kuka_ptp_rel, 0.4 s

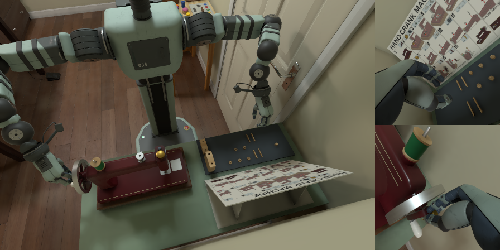R joints 139 84 42 113 49 -3 -79, 461 -349 207, 1 10 -100, 94 35 4, 3, tips 12 30 104, 20 43 105, 6 50 105, -8 37 46. L joints 144 97 44 134 72 26 -47, 395 376 189, 2 0 -100, -99 -16 -2, 26, tips 13 -20 104, 20 -59 105, 5 -59 105, -8 -34 55. Torso joints 782. Base. Camera 750 -8 849, -52 13 -85, 24 97 0

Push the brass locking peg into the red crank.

R: GRIP(8.3)
R: SET_thumb({thumb_x 0.0, thumb_y -5.6, thumb_z 1.2})
R: SET_index({index_x 0.5, index_y 4.9, index_z 0.5})
R: SET_middle({middle_x 0.1, middle_y 5.5, middle_z 1.3})
L: GRIP(26.1)
